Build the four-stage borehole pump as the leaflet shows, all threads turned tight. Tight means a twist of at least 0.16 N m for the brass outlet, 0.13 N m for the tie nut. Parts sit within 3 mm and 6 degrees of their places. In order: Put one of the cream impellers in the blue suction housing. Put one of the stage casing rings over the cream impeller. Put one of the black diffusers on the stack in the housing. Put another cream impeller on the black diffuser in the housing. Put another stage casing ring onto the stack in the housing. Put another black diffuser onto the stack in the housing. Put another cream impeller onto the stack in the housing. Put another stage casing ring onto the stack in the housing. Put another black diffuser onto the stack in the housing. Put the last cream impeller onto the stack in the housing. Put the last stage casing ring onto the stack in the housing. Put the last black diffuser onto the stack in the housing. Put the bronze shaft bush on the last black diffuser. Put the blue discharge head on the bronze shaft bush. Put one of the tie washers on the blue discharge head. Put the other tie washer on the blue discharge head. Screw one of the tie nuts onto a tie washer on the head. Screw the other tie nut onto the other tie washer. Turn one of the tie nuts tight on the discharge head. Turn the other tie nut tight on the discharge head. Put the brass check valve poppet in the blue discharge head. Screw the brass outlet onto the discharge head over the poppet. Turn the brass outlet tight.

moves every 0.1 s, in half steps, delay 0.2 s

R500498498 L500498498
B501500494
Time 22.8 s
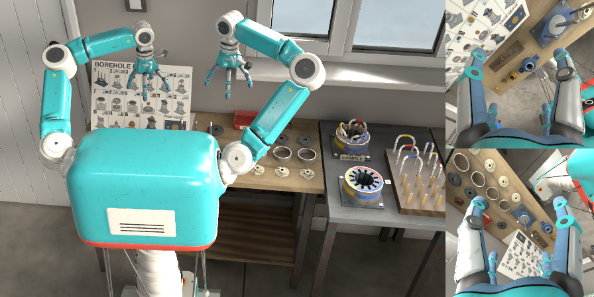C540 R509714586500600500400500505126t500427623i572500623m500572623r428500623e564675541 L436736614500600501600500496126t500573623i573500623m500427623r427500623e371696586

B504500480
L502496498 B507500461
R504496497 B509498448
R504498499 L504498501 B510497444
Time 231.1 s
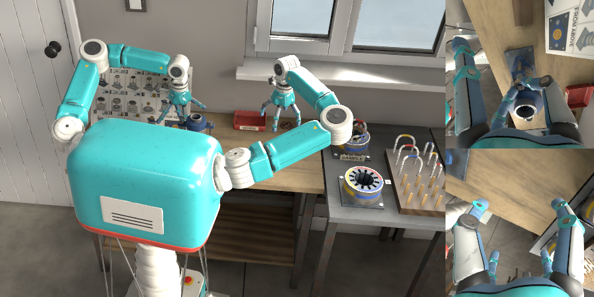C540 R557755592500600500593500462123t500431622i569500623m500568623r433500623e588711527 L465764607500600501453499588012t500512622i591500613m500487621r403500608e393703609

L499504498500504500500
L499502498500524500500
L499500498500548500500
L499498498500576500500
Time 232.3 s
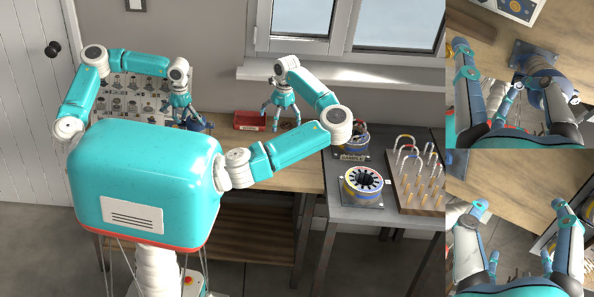C540 R557755592500600500593500462123t500431622i569500623m500568623r433500623e588711527 L465766607501600501552499585012t500512622i591500613m500487621r403500608e393709611

hold
Rr499500500
Rt500499500i504500499m500501500r495500499
Rt500498501i510500496m500503500r485500495
Rt500497501i520500490m500504500r482500492
Ri522500487m500504500r482500490
Rt500498500i516500490r487500492
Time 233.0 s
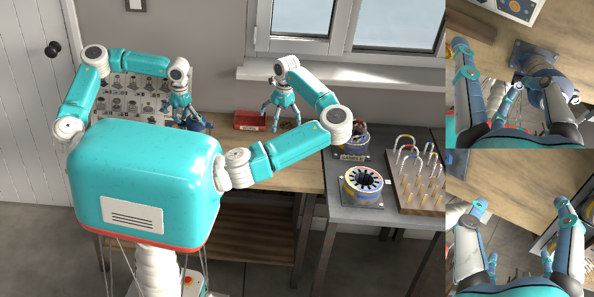C540 R557755592500600500593500462125t500430623i573500622m500569623r427500622e588711527 L465766607501600501553499585012t500512622i592500613m500487621r403500608e393709611

Rt500499500i510500493r491500494
Rr494500496
Rr495500496
R498498499t500505500m500496500 Lt500492496i502500498m500512494r498500498
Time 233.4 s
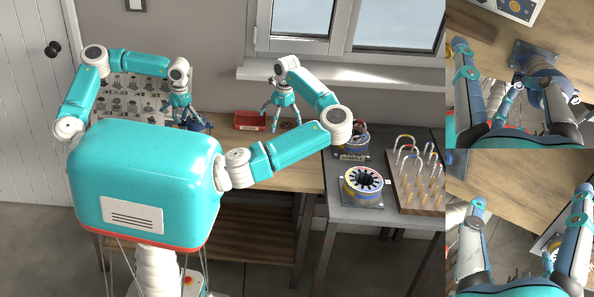C540 R557755592500600500593500462126t500427623i596500609m500573623r407500611e588711527 L465766607501600501553499585012t500512622i592500613m500487621r403500608e393709611

R482500503500496500500t500512500m500488500 L501496498500498500500t500497499i501500499m500504498r499500499
R463504508500490500500 Lt500501500i501500500m500499500r501500500
R453506511500488500500t500510499m500490499 Lt500502500m500498500r501500501
R449508512500488500500t500502501m500497501 L499492496500500500500t500503500i501500499m500497500
R443510511500488500500t500510502i498500502m500482502r503500503 L499470498500504500500t500504500m500496500
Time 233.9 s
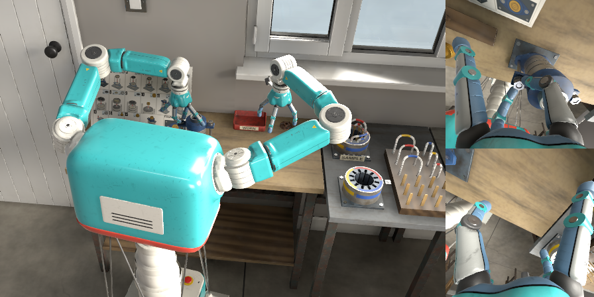C540 R554755593500600500593500464117t500435624i596500609m500565624r404500609e587711530 L465766607501600501553499585013t500513622i591500613m500486622r402500607e393709611

R435512513500490500500t500499500i500500499m500497500r499500500 L494448500500514500500t500514500i503500498m500487501
R434512516500490500500t500499499e475500546 L473456501500540500500t500521501i503500497m500479501
R434514516500488500500t500498498i501500499r499500499 L451478503500566500500t500526501i503500497m500473501
R433516514500488500500t500511500i501500500m500484499r501500501 L436498507500578500500t500527500i503500498m500471500
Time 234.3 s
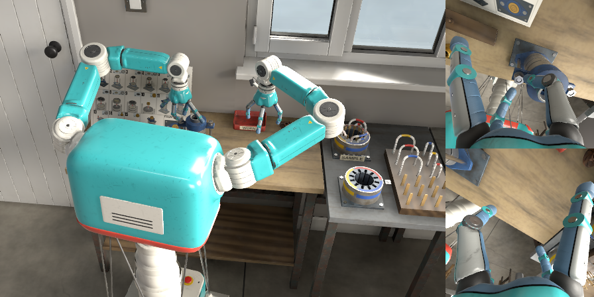C540 R540758596500600500597500474093t500445625i595500609m500551625r405500609e584713538 L465760607501600501557499582025t500519622i592500612m500481622r403500608e392707611

R435518513500488500500t500502499i503500498m500502499r499500499 L431510506500582500500t500521500m500477500
R447516512500490500500t500499500 L433520506500580500500
R457516509500492500500 L439526504500576500500t500506500
R465518507500492500500 L455526502500564500500
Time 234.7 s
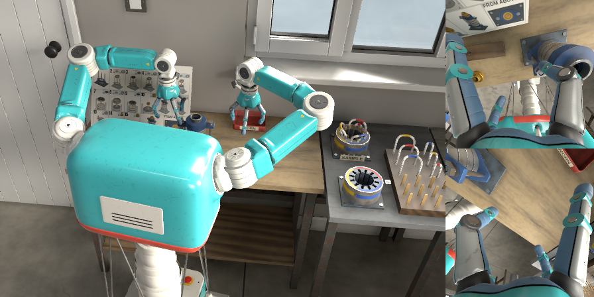C540 R526762600500600500599500483086t500448624i595500610m500547624r405500610e577713549 L452759608501600500591499540087t500551623i596500609m500450624r403500608e380709612

R471516506500492500500 L473522501500548500500
R482508503i502500498r498500498 L487512499500526500500m500499500
hold
hold
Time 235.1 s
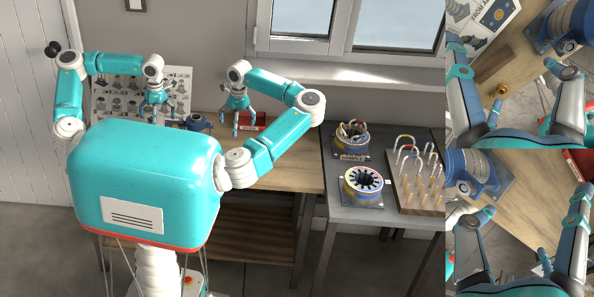C540 R518767602500600499599500489100t500443623i595500610m500557623r405500610e573716555 L442765609501600500600499493099t500557623i596500609m500444623r403500608e370715612

R501498498
hold
hold
R474502517502498499500
R451506528502498501500
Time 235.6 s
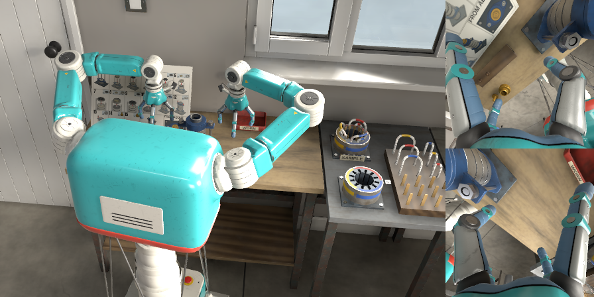C540 R517767602500600499599500489100t500443623i595500610m500557623r405500610e572716555 L442766609500600500599500490100t500557623i596500609m500444623r403500608e370716612

R458504491
R486498448
R520498457 L501496496
R538496504t500494499e518494481 L502496493
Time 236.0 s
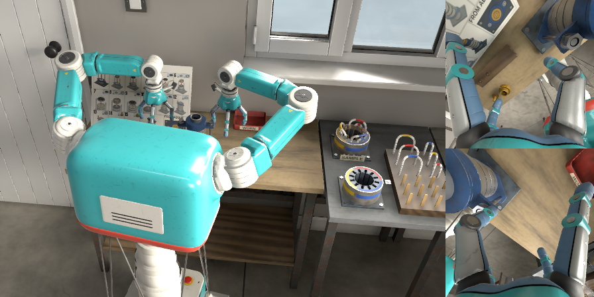C540 R510768605500600501599500489097t500446624i595500610m500557623r405500610e568717559 L442766609500600500599499490100t500557623i596500609m500444623r403500608e370716612

R512498538t500498499e489500511 L526502483501500502500
R473498538e466504534 L546504471
R466498490e485500514 L538502509
R485496446e511492487 L513498548
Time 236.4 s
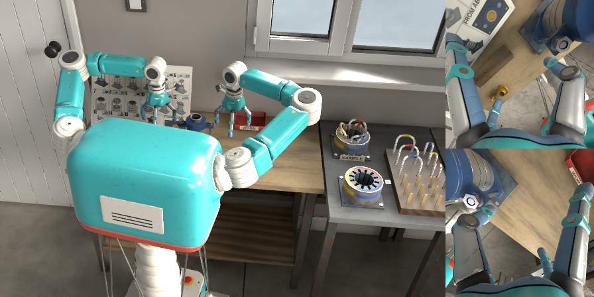C540 R513769604499600500600501490101t500443623i595500610m500557623r405500610e571716557 L446766606500600500599500490100t500557623i596500609m500444623r403500608e372715613

R518498460t500497500 L479498539
R540498510t500495500 L459500492t500508499
R512496536 L486498462t500503500
R470496535 L526496460t500501500
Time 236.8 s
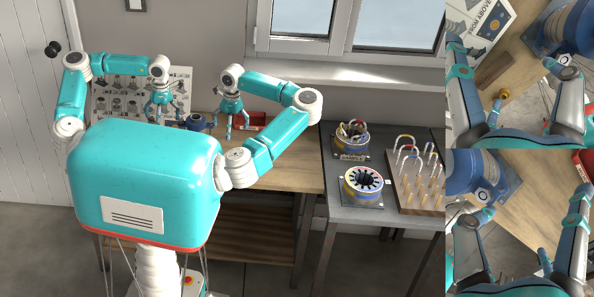C540 R512768599500600501600500490099t500444623i595500610m500557623r405500610e571716557 L447767611500600500599500489098t500555624i596500609m500444623r403500608e375716613

R466500490 L535498505t500499500
R488498447t500501500 L513498550
R518498460t500497500 L481496538
R539498508t500495500 L460498488t500507499e461492494
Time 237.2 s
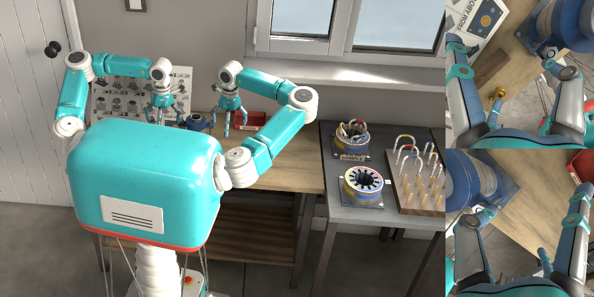C540 R510768602500600501599500489095t500448623i595500610m500557623r405500610e568716559 L449767608499600500599501489093t500550624i596500609m500444623r403500608e377716613

R512498536 L485498460t500502500
R470498535t500499500 L527498462
R466498490t500501500 L533498508
R488498447t500501500 L513498550
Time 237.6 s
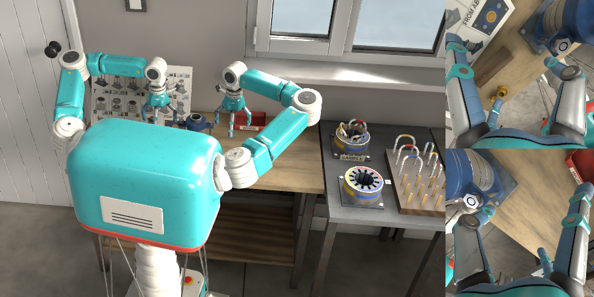C540 R513768604499600500600501490101t500443623i595500610m500557623r405500610e571717557 L446767606500600500599500490100t500557623i596500609m500444623r403500608e373715613

R518498460 L481496536
R539498508t500495499 L460498488t500507499
R512496536 L486498462t500502500
R470496535t500499500 L527498462
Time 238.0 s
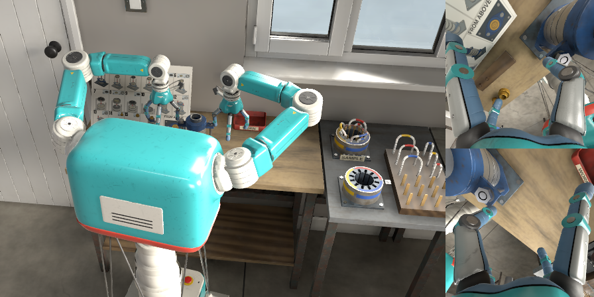C540 R513769600500600501599501490099t500444623i595500610m500557623r405500610e571716557 L446767611500600500599500490099t500556624i596500609m500444623r403500608e375716613

R466498490 L533498508
R486498448e514490484 L513498550
R516498460e522492475 L481496536t500504499
R539498508t500495499 L460498490t500507499
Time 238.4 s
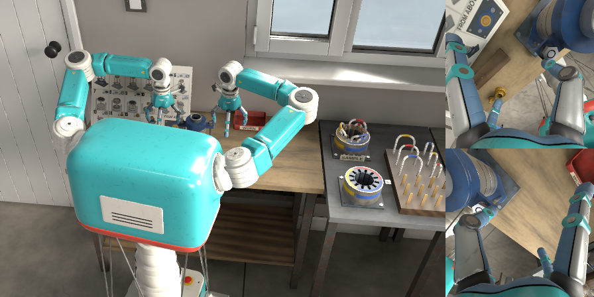C540 R511769602500600501599500489095t500448624i595500610m500557623r405500610e568717559 L449767609499600500599501489093t500550624i596500609m500444623r403500608e377715613

R512498536 L486496462t500502499
R472496534 L527496462
R466498490 L533498508
R488498447 L513498550
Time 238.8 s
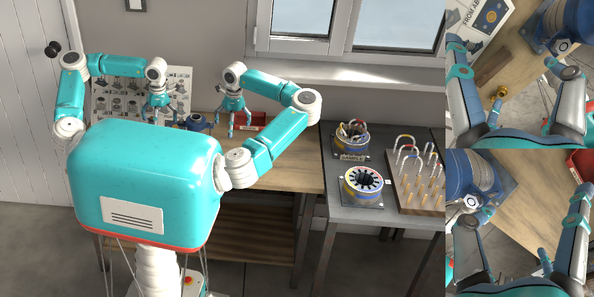C540 R513769604499600500600501490101t500443623i595500610m500557623r405500610e570717557 L446767606500600500599500490100t500557623i596500609m500444623r403500608e373716613

R518498460t500497500 L481496536t500505500e474494497
R539498508t500495500 L460500488t500507500e459494494
R512498536t500499500 L485498460t500502500e491498498
R471498537 L527498462e532494502
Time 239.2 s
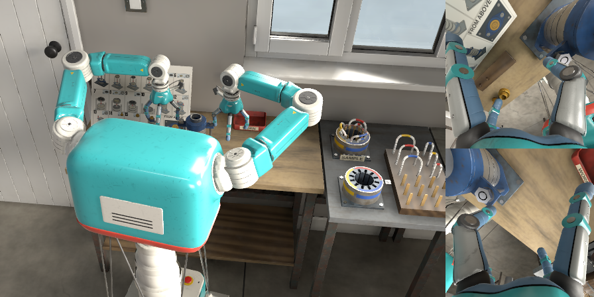C540 R513769600499600501599501490100t500444623i595500610m500557623r405500610e571716557 L446767611500600500599500490099t500556623i596500609m500444623r403500608e375716613

R466498490 L533498508t500499500e536498503
R487496445 L513498550
R516496460 L481496536
R540498510t500495500 L460498490t500508500
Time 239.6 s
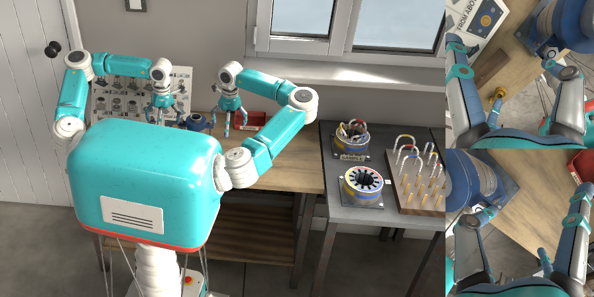C540 R510769602500600501599500489095t500448623i595500610m500557623r405500610e568717559 L449767609499600500599501489093t500550623i596500609m500444623r403500608e377715613

R512498538 L486498462t500502500
R472498534 L526498460
R466498490 L533498506
R486498448t500501500 L513498550
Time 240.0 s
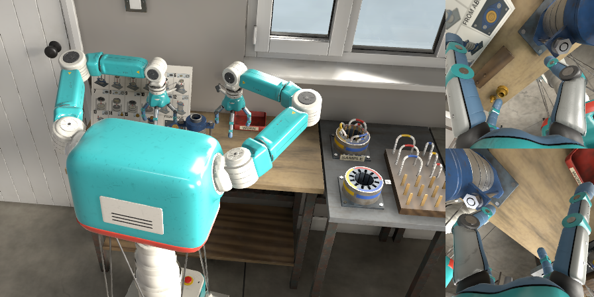C540 R514769603499600500600501490101t500443623i595500610m500557623r405500610e571717557 L445767608500600500599500490101t500558623i596500609m500444623r403500608e373715613

R516498460 L481496538
R539498508t500495499 L460498490t500507499
R512496536t500498500 L486496462t500502500
R470496535e465496532 L526496460
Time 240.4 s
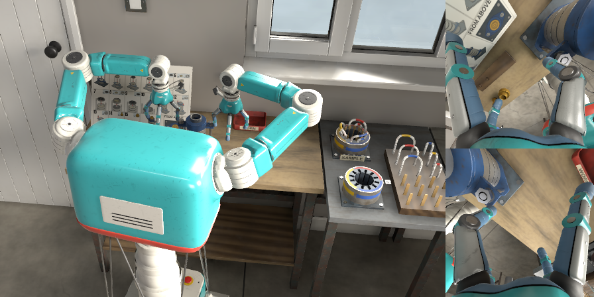C540 R513769600500600501599500490099t500444623i595500609m500557623r405500610e571717557 L446767611500600500599500490099t500556623i596500609m500444623r403500608e375716613

R466498490 L533498506
R488498447 L513498550
R518498460 L481496538
R539498508 L460500488t500507499
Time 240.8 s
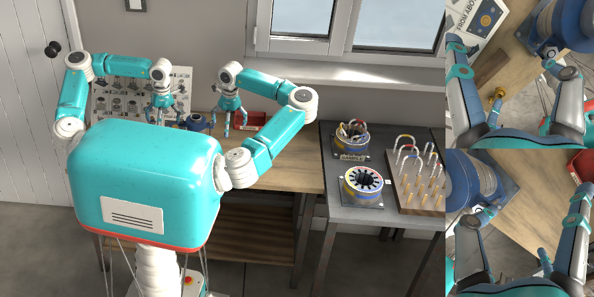C540 R510769602500600501599500489095t500448624i595500609m500557623r405500610e568716559 L449767609499600500599501489093t500550624i596500609m500444623r403500608e377716613

R512498536 L486498462t500502500
R470496535 L527496462
R466498490 L535498505e536496503
R488498447 L513498550t500499500e513498501
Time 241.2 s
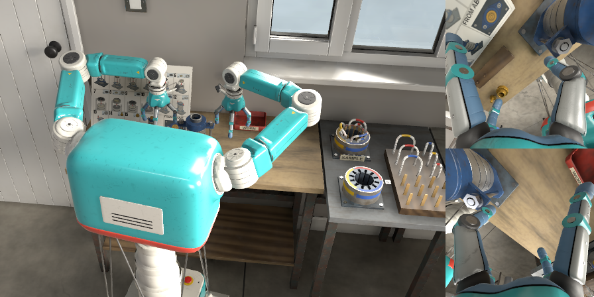C540 R513769604499600500600501490100t500443623i595500609m500557623r405500609e571717557 L446767607500600500599500490101t500557623i596500609m500444623r403500608e373716613

R518498460 L479496539t500504499
R539498508t500495499 L458500491t500508499
R512498536 L486498462t500502500
R470496535 L528496459
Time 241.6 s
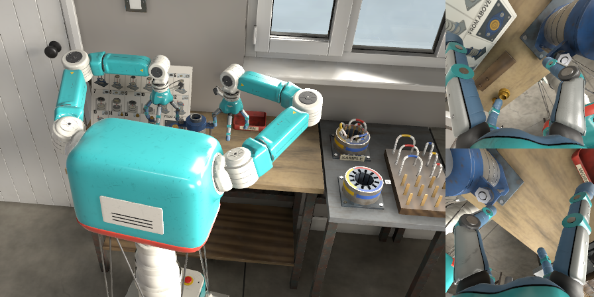C540 R512769599500600501600501490099t500444623i595500609m500557623r405500609e571716557 L447767611500600500599500489098t500555624i596500609m500444623r403500608e375715613

R466498490 L535498505t500499500
R488498447t500501500 L513498550
R518498460t500497500 L479496539t500504499
R540498510t500495500 L458498491t500508499
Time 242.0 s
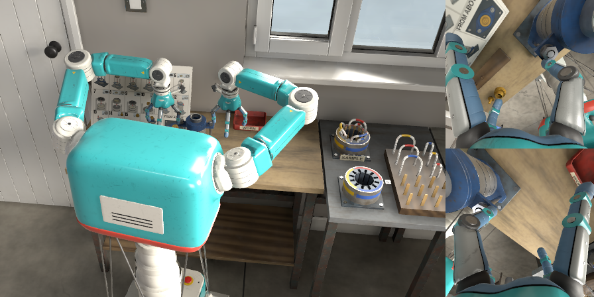C540 R511769602500600501599500489095t500448623i595500609m500557623r405500609e568717560 L449767608499600500599501489093t500549624i596500609m500444623r403500608e377715613

R512498536t500498500 L486498462t500503500
R470496535 L526498460t500501500
R466498490 L535498505t500499500
R486498448 L513498550
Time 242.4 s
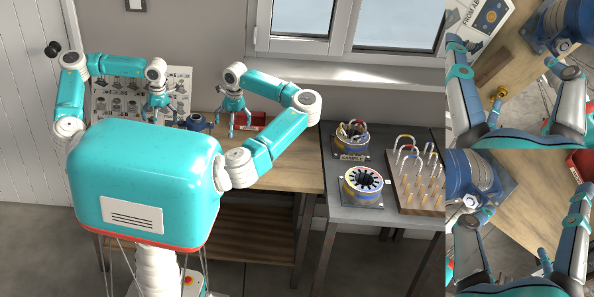C540 R513769604499600500600501490101t500443623i595500609m500557623r405500609e571717557 L446767606500600500599500490101t500558623i596500609m500444623r403500608e373715613

R516498460t500498500 L479496539
R543498505t500495499e521498478 L455498494t500507500
R537498515t500499500e511496487 L464498483t500502500
L485498492
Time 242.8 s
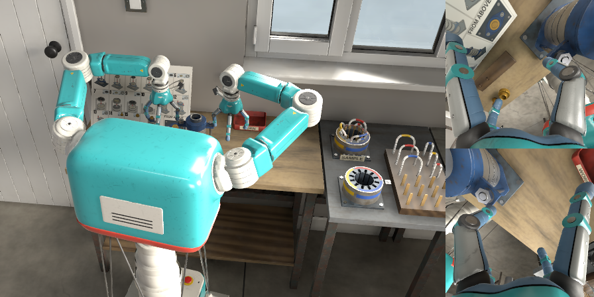C540 R513769600500600501599500490100t500444623i595500609m500557623r405500609e571717557 L445767611500600500599500490099t500556623i596500609m500444623r403500608e375716613

hold
hold
L499496498
hold
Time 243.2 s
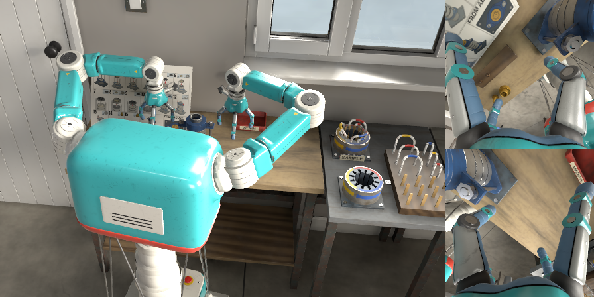C540 R517769602499600500600501490100t500443623i595500609m500557623r405500609e573717555 L442767609500600500599500490100t500557623i596500609m500444623r403500608e370716613

L501496498
L501496498
hold
L499496498
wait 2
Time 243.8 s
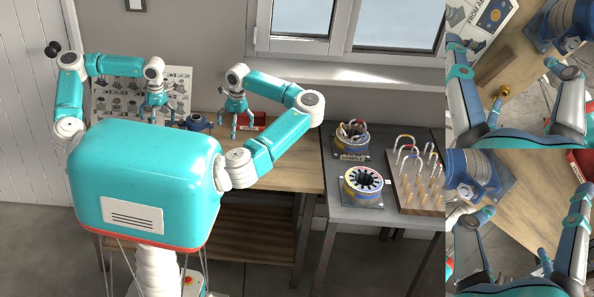C540 R517769602500600500600501490100t500443623i595500609m500557623r405500609e573717555 L442767609500600500599500490100t500557623i596500609m500444623r403500608e371716613

L523496477
L543496466e547492504
L538498504e536494503
R499498496 L513498548
L478498541
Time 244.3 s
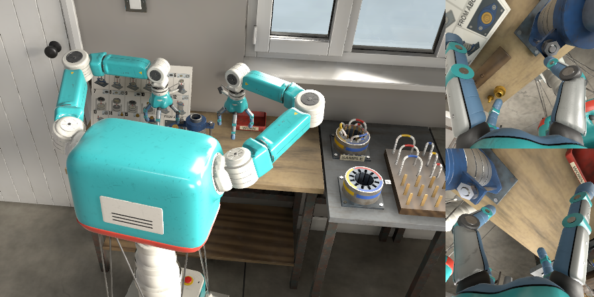C540 R517769601499600500600501490100t500443623i595500609m500557623r405500609e573716555 L448767606500600500599500490099t500556623i596500609m500444623r403500608e376715613

R498498507 L460500496t500508499
R476496519 L487498460t500503500
R455494525 L526496458t500501500
R466498490 L533498508t500499500
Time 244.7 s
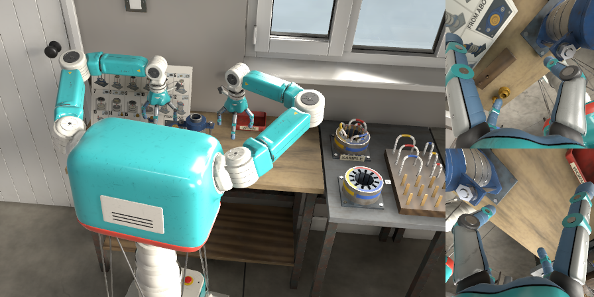C540 R516769602499600500600501490100t500443623i595500609m500557623r405500609e572716555 L445767610500600500599500490100t500557623i596500609m500444623r403500608e373715613

R488498449 L513500550
R516498460 L479496539
R540498510t500495499 L461498492t500508500
R512498538 L488498462t500503500
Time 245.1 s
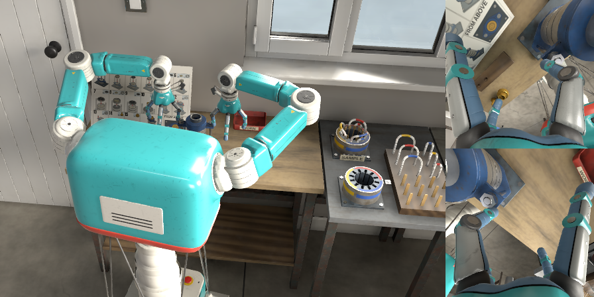C540 R510769599500600501600500490098t500446623i595500609m500557623r405500609e570716558 L448767611500600500599500489096t500553623i596500609m500444623r403500608e377716613

R470498535 L526498460t500501500
R466498490 L533498506t500499500
R488498447 L513498550
R518498458t500497500 L479496539
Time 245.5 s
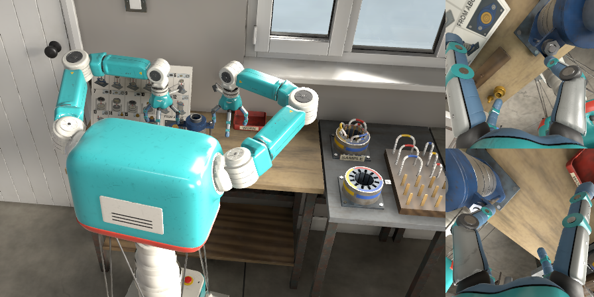C540 R510769605500600500599500490100t500444623i595500609m500557623r405500609e568717560 L448767606500600500599500489100t500557623i596500609m500444623r403500608e376715613

R539498508t500494500 L458498491t500508499
R512498536t500499500 L488498462t500503500
R470496535 L528498459t500501500
R466498490 L533498506t500499500
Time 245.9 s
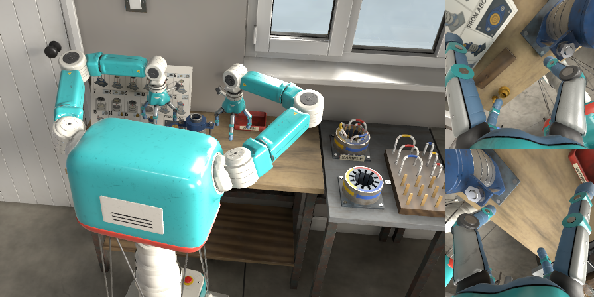C540 R515769602499600500599501490101t500443623i595500609m500557623r405500609e572717556 L444767609500600500599500490100t500557623i596500609m500444623r403500608e373716613

R488498447 L513498550
R518498460t500496500 L479496539e474496497
R540498510t500494500e520500480 L458498491t500508500
R512498536t500498500e487496512 L488496462t500503500
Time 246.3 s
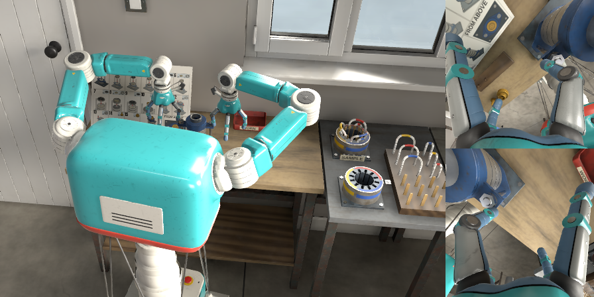C540 R510769599500600501600500490098t500446623i595500609m500557623r405500609e570717558 L448767611500600500599500489096t500553623i596500609m500444623r403500608e377716613

R470496535e467498532 L529496461t500501500
R466498490t500501500 L533498508t500499500
R488498447 L513500550
R516498460t500497500 L479496537
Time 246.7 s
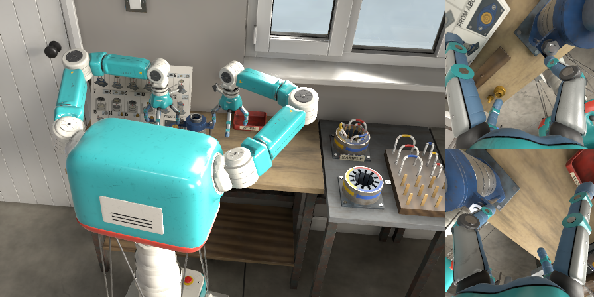C540 R511769605499600500600501490101t500443623i595500609m500557623r405500609e568717559 L447767606500600500599500490101t500557623i596500609m500444623r403500608e376714613

R539498508t500494499 L458498489t500508499
R512496536t500498500 L488498462t500503500
R472496534 L529498461t500501500
R466498490 L533498508t500499500
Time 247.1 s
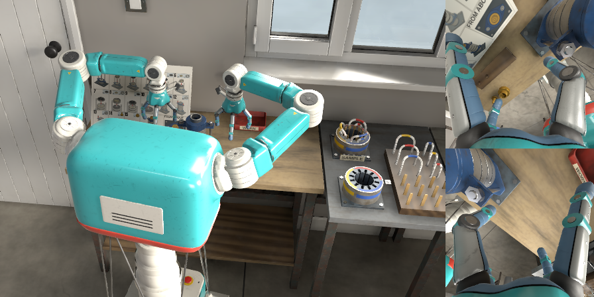C540 R514769601499600501600501490100t500443623i595500609m500557623r405500609e572717556 L444767610500600500599500490099t500556623i596500609m500444623r403500608e373715613

R486498448t500501500 L513498550
R516498458 L479496539
R539498508t500494499 L458498491t500508499
R512498536t500498500 L488496462t500503500
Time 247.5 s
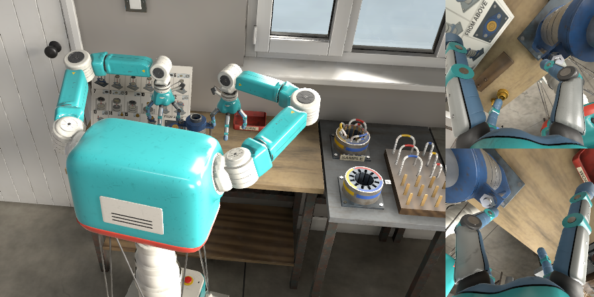C540 R510769599500600501600500490098t500446623i595500609m500557623r405500609e570717558 L448767611500600500599500489096t500553624i596500609m500444623r403500608e377716613

R472496534 L526496460t500501500
R466498490 L533498508t500499500
R486498448 L513498550
R516498460 L481496538
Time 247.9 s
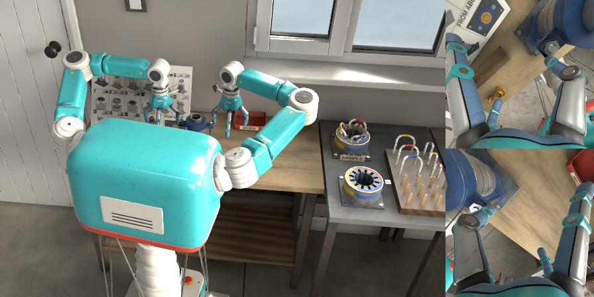C540 R512769605500600500600501490101t500443623i595500609m500557623r405500609e568718560 L447767606500600500599500490101t500558623i596500609m500444623r403500608e376715613

R539498508t500494499 L460498490t500507500
R512498536t500499499 L485498460t500503500
R470496535e465496532 L526498460t500501500
R466498490t500501500 L533498508e536498503
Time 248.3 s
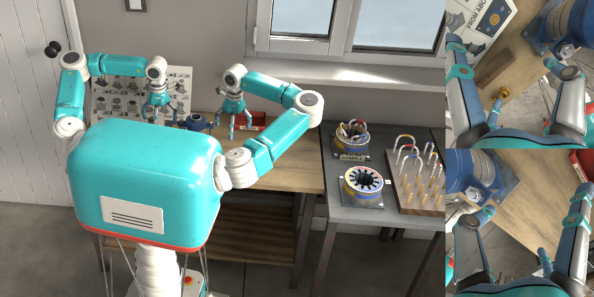C540 R514769601499600500600501490100t500443623i595500609m500557623r405500609e572718556 L445767610500600500599500490099t500556623i596500609m500444623r403500608e373716613

R488498447 L513498550e511502501
R518498460t500496500 L481496538e475502499
R540498510t500494500 L460498490t500507499e457496495
R512498536t500498500 L486496462t500502500
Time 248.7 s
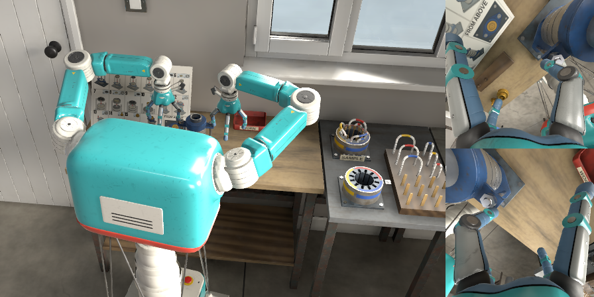C540 R510769599500600501600501490097t500446623i595500609m500557623r405500609e570716558 L448767611500600500599500489096t500553624i596500609m500444623r403500608e377716613

R471498533 L526496460
R466498490 L533498508
R488496447 L513498550
R518498458 L479496537
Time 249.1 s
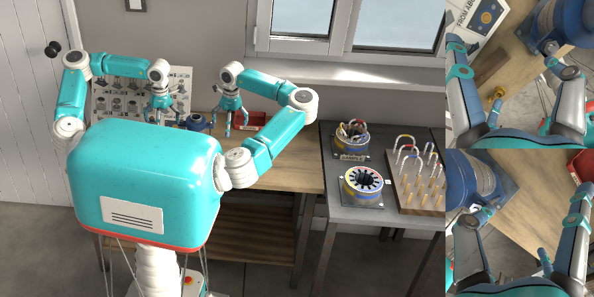C540 R511769605500600500600500490100t500444623i595500609m500557623r405500609e568717559 L448767606500600500599500489100t500557623i596500609m500444623r403500608e376715613

R539498508t500494499 L460498490t500507499
R512498536t500499500 L488498462
R470496535 L527498462t500500499
R466498490 L533498508t500499500
